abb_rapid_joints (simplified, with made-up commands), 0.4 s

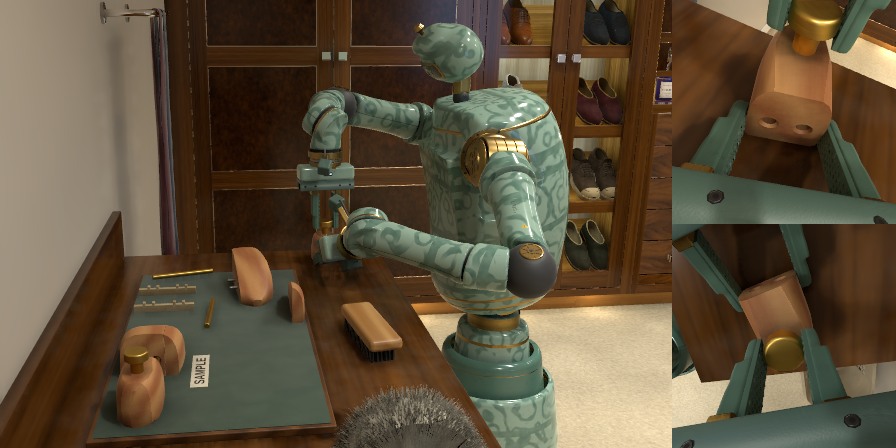R joints 118 -18 -93 67 -107 107 -46, 435 166 83, 0 1 -100, 99 11 0, 29. L joints 16 67 -10 125 -86 63 -68, 424 204 18, 21 -84 -49, -97 -25 2, 55. Torso joints 238. Base. Camera 599 1671 499, -12 -96 -27, -99 12 1
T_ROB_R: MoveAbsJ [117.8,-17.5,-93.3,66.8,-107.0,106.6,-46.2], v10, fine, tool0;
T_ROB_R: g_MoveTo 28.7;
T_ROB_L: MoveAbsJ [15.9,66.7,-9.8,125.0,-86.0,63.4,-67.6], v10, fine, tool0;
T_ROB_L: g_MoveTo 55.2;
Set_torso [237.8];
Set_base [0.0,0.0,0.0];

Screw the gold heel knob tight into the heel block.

T_ROB_R: MoveAbsJ [115.0,-17.5,-90.1,66.7,-112.9,110.3,1.4], v40, fine, tool0;
T_ROB_R: g_MoveTo 23.8;
T_ROB_L: MoveAbsJ [15.8,66.7,-9.9,125.1,-86.2,63.3,-67.8], v10, fine, tool0;
T_ROB_L: g_MoveTo 45.1;
Set_base [0.0,-0.1,0.0];
